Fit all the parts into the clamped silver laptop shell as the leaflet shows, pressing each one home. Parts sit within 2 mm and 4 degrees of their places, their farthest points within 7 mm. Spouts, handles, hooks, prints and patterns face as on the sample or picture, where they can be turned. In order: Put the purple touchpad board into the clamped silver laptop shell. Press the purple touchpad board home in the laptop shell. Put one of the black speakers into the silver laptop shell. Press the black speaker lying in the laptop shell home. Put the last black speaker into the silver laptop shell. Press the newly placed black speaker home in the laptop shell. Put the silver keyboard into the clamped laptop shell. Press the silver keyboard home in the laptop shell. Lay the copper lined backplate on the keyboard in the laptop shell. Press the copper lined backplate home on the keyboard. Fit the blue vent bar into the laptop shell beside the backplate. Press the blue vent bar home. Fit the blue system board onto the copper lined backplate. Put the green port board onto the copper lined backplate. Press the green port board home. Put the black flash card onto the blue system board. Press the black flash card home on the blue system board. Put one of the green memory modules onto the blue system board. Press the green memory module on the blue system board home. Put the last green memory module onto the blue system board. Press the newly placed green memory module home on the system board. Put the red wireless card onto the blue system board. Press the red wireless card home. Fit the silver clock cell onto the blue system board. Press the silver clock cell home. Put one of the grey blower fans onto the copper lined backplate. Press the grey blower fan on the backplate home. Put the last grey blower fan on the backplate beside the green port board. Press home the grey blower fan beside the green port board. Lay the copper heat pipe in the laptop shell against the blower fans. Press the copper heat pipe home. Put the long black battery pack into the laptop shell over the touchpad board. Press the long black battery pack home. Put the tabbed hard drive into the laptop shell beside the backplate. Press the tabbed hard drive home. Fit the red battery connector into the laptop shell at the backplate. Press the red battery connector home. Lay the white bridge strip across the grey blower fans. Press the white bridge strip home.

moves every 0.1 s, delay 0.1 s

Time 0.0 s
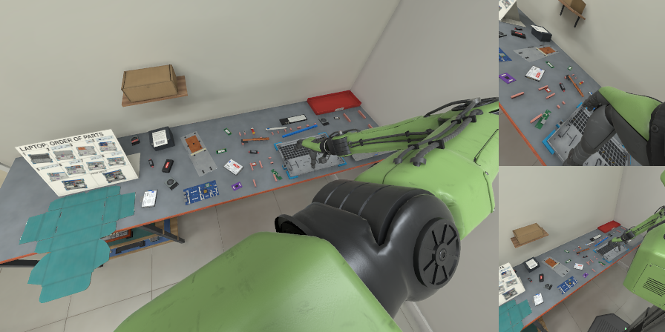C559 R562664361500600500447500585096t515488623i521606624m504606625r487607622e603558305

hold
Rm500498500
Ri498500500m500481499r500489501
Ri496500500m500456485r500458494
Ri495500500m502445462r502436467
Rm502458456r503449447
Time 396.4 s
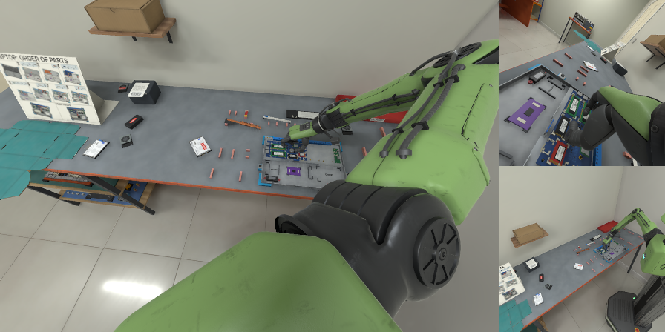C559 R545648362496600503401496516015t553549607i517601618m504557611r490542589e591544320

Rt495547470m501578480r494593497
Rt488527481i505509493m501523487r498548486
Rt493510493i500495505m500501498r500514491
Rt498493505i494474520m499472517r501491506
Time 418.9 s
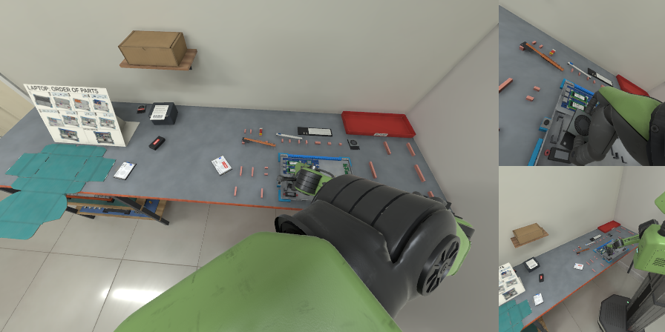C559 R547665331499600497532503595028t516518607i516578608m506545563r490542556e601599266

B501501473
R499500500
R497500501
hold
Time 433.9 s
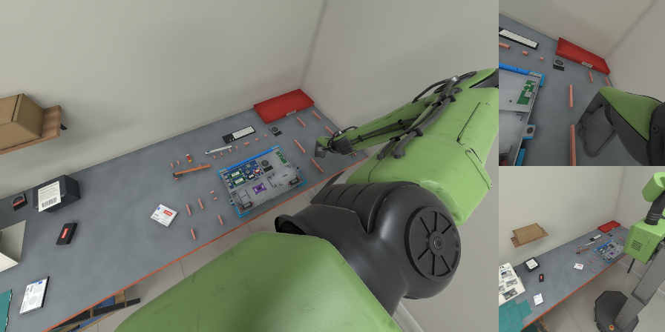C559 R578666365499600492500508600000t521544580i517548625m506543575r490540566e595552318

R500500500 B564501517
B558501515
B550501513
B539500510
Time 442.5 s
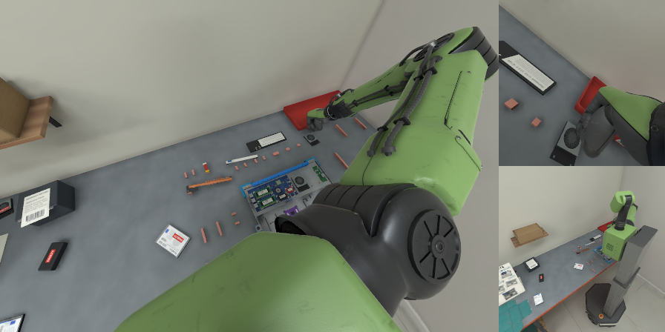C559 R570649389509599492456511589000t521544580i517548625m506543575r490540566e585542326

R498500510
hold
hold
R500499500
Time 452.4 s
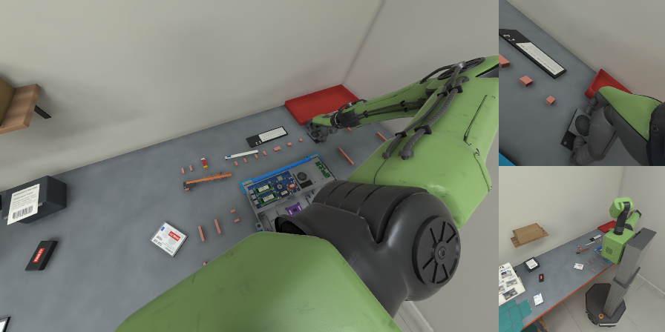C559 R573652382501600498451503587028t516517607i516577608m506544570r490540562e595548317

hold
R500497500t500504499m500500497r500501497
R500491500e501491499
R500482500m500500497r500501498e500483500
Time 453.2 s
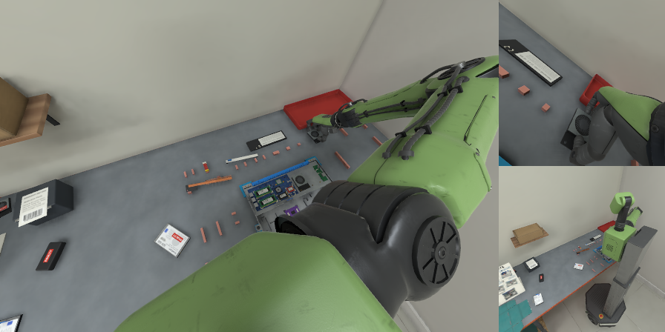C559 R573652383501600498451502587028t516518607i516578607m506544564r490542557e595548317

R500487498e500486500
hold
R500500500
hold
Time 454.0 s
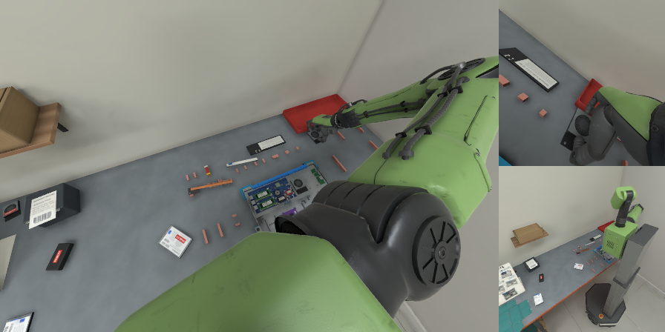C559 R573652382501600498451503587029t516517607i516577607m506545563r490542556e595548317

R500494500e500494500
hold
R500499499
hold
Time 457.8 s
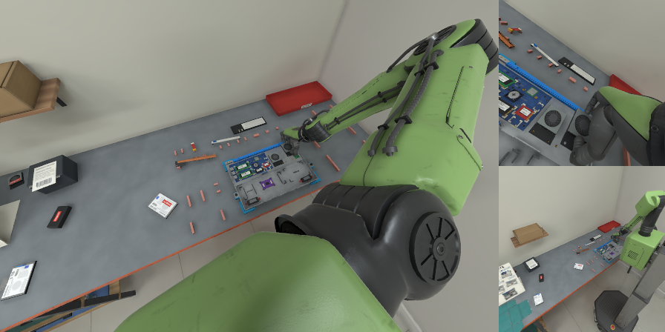C559 R541652365501600493459507591029t516517607i516577607m506545563r490542556e584540327

R500509500e499509501
R499517500e499517501
R499522500e499522501
R499521500e499521501
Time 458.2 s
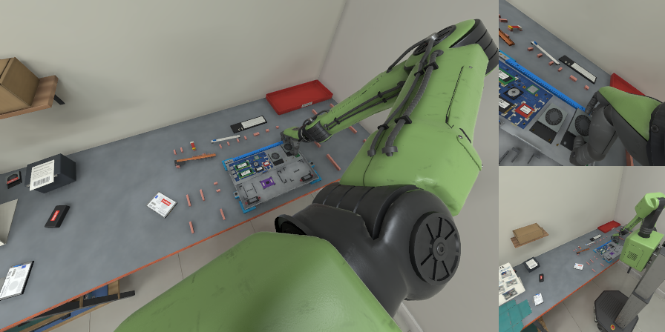C559 R541652365501600493459507591029t516517607i516577607m506545563r490542556e584541327

R500514500e499514501
Re499506500
hold
hold
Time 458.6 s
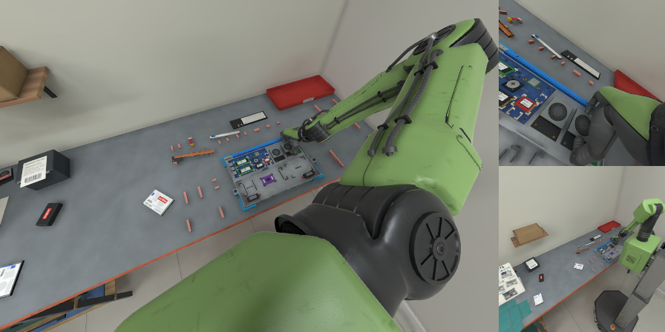C559 R541652365501600493459507591029t516517607i516577607m506545563r490542556e584540327

hold
hold
R499500501500500499500t500506498i501494500m500500499r500501500
R498500502500500498500
hold
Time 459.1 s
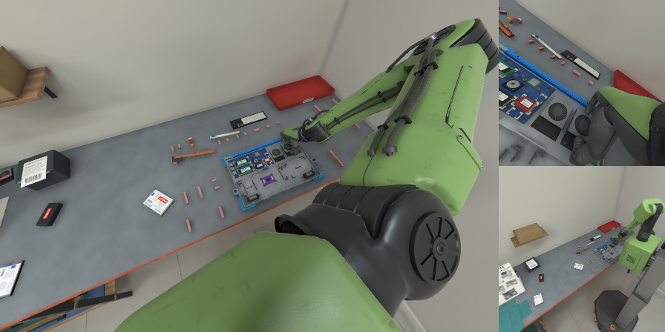C559 R540652365501600493459507591028t516517607i516577607m506545563r490542556e583540327

R499500501
hold
hold
R501500500
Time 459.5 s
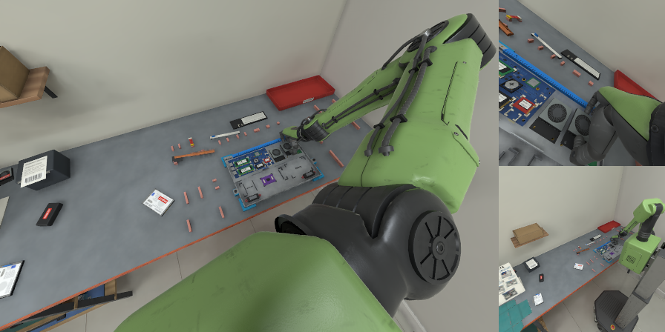C559 R540652365502600493460508591028t516518607i516578609m506545563r490543556e581539328

R501500500501500500500
hold
hold
hold
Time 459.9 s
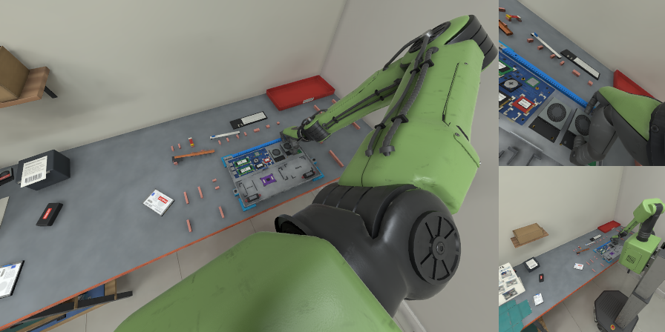C559 R541652365502600493460507591028t516518607i516578609m506545563r490543556e582539328

R500502500e501502500
R500506500e501507500
R500510500e500510500
R500509500e500509500
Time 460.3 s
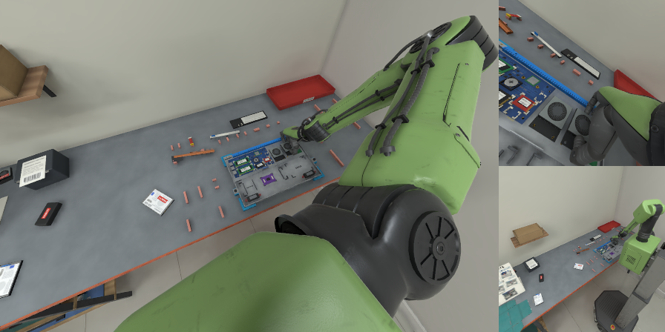C559 R541652365502600494460507591028t516518607i516578609m506545563r490543556e582540328

hold
hold
hold
Rt499503499i500496499
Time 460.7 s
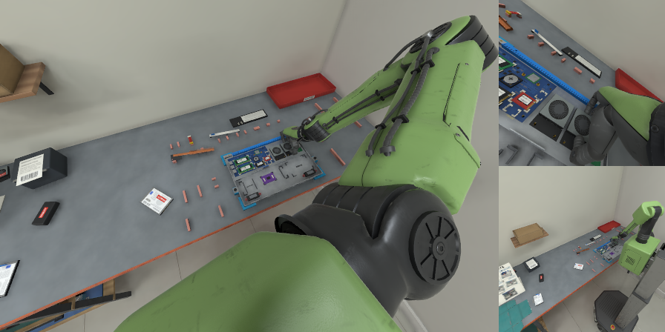C559 R541652366502600494460507591028t516518607i516578609m506545563r490543556e582540328

Rt500501500i500499500
Rt500499500i500501502
Rt500498501i500502504
hold
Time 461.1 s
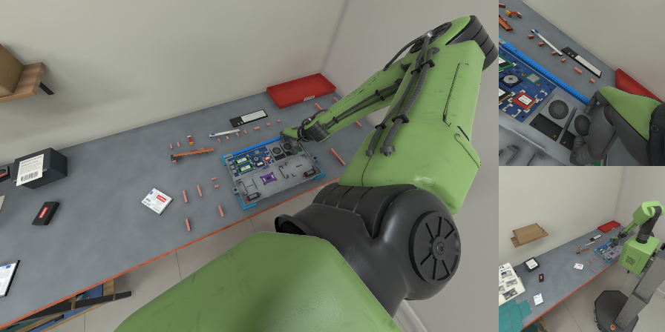C559 R541652366502600494460507591030t516517607i516579611m506545563r490543556e582540328

hold
Rt500499500
hold
Ri499502502
R500501499
hold
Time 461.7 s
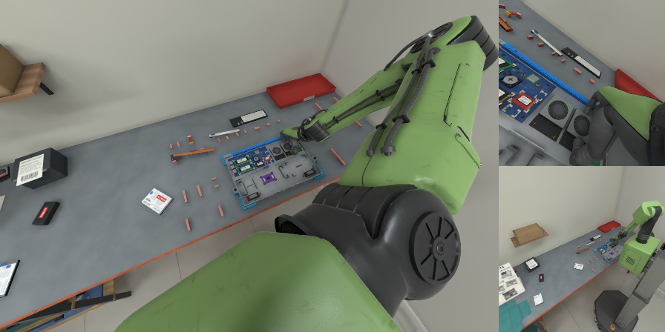C559 R541652366502600494459506591031t516516608i516579612m506545563r490543556e583540328

R500500499i500503502
R500494500i500503501e498492501
R500486500i500503501e498484501
R500481500t499498502i500500499m500499502r500499502e498480501
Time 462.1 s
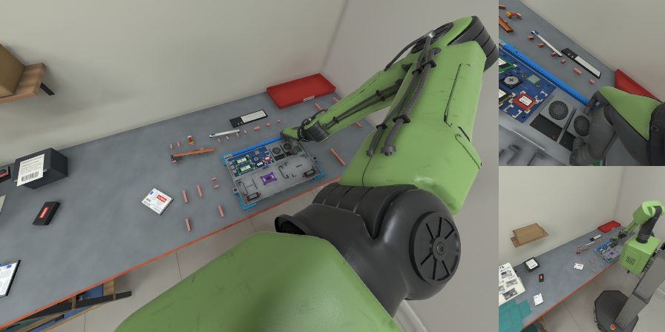C559 R540652365502600494460506591032t516516608i516581614m506545563r490543556e582540327

R500484499i500498497m500499506r500499505e499483501
R500492499m500498507r500499505e499492500
Ri500499498m500499507r500499505
Rm500500506r500499505
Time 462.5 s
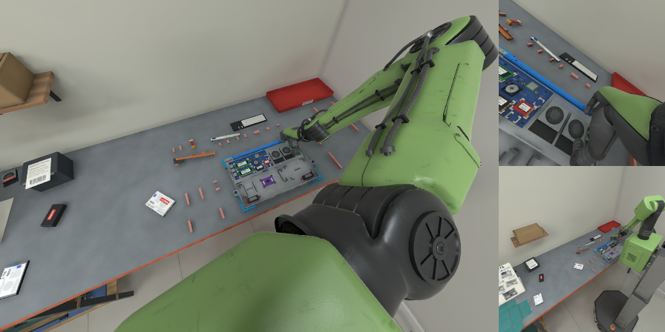C559 R541652366502600494460507591033t515514609i516580611m506543568r490542560e582540328

Rm500501504r500499504
Rr500499503
Rt501500500i500501500
Rt518505503i500510503m499500508r500499503
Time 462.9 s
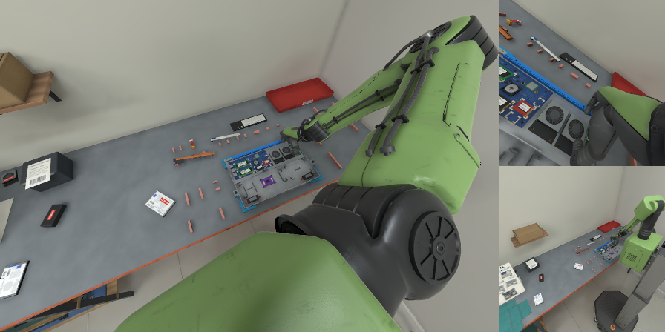C559 R541652365502600494460507591033t515514610i516580610m506543574r490540565e582539328

Rt541527500i502530505m498513535r500500519
Rt551549488i505547498m497558551r497529550
Rt537565472i508547487m498602524r494581545
Rt507565463i508528487m500591497r493601512
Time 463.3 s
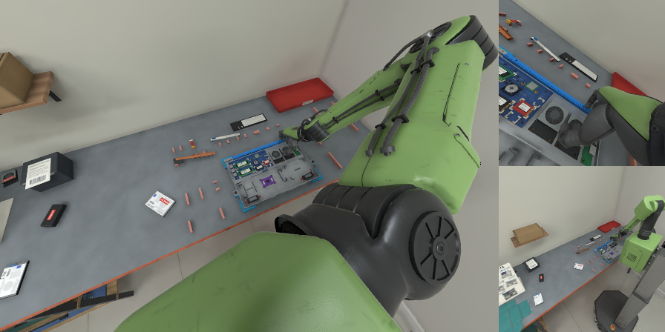C559 R540652365502600494460507591033t555536611i517610616m504557611r489541589e582539328

Rt488546473i506511491r496573486
Rt488522486i503504496
Rt493503500i498490509m500492505r500503497
Rt495484511i491458524m499454518r501477512
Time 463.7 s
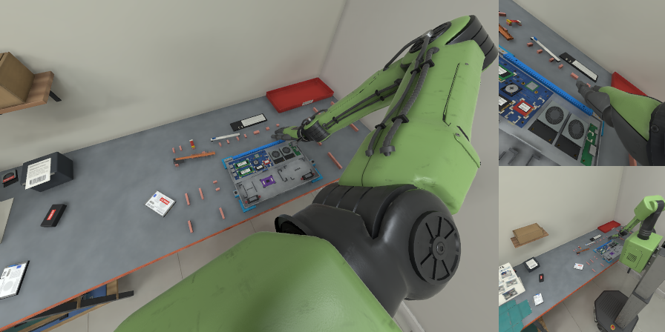C559 R540652365502600494460507591027t561601574i526639602m504647608r483640603e582539328

Rt486469515i492427525m500411498r504427511
Rt474458508i495425512m502411461r507406475
Rt469459496m503446453r506430450
Rt476472492i501478497m502484469r504472457
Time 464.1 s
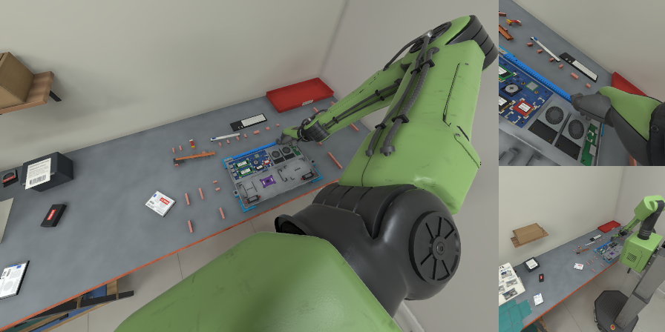C559 R541652365502600494460507591000t541567588i516563628m505549596r488551601e582539328

Rt487486496i500495499r501496483
Rt495496498i500498500m500499495r500500494
R501500499t498498499m500500496
R502500496501500501500i500498499
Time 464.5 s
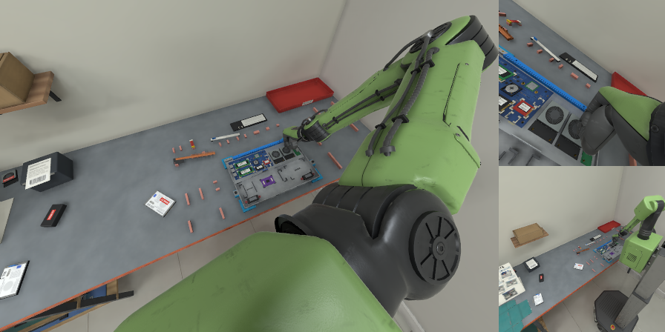C559 R541652365502600494460507591000t523547582i517551626m506544576r490540568e582540328

R503500494502500501500t498498499i500497499
Rr500500499
Ri500497499
Ri500499500
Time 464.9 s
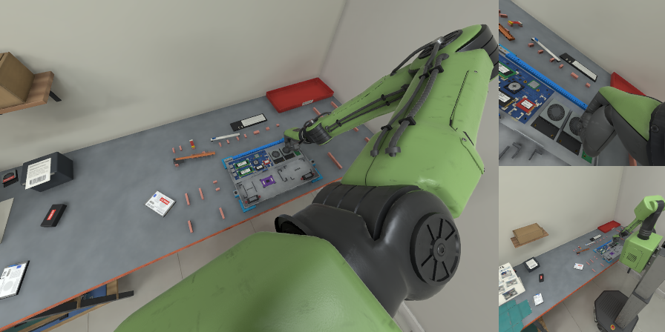C559 R541652364501600495459505591000t521545581i517548625m506544575r490540566e586541325

hold
R500500499
hold
R500502500e501503499
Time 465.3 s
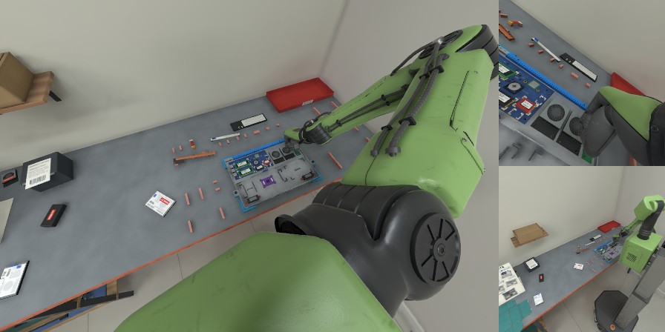C559 R541652364501600495459505591000t521544581i517548625m506544574r490540566e586541325

R500508500e500508500
R500513500e500513500
R500513500e500513500
R501510498e501509500
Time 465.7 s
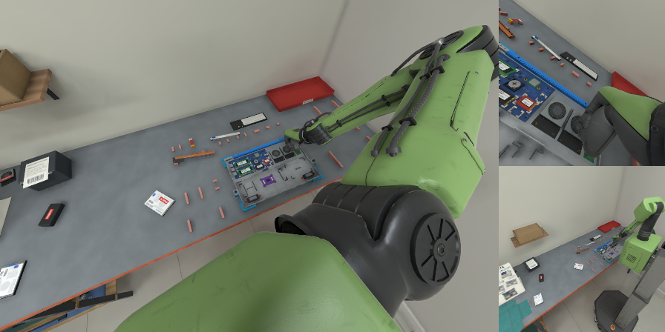C559 R541652365501600496460504591000t521544581i518546624m506544574r490540566e586541325

hold
Ri499506502
R502508493
hold
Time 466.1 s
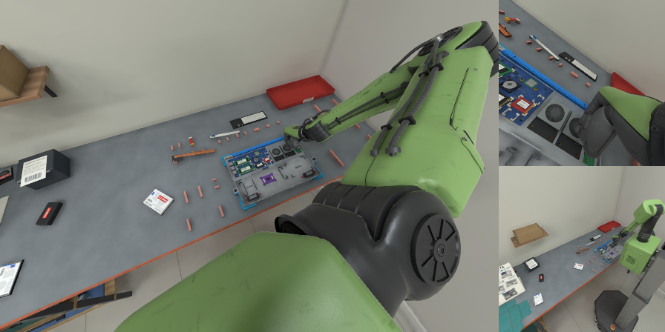C559 R541651367501600497460503592000t521544581i519540621m506544574r490540566e585540327

Ri498510504
R502502491i498511505e506500496
R502494491i498512505e506492496
R502484493i498512504e508485494
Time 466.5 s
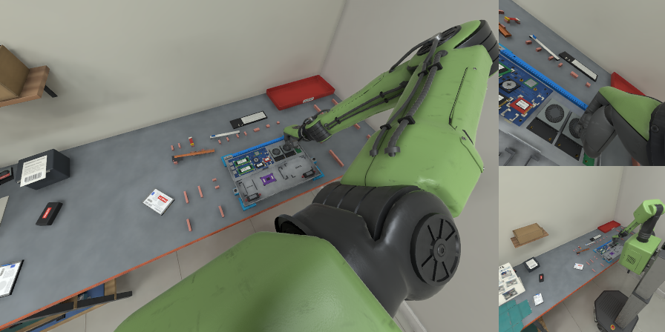C559 R541651366501600496459504591000t521544581i518543623m506544574r490540566e585540326

R501476498i498511503e506479496
R500474499i500499500e501476499
R500480499i501495499e499480501
Re499490500
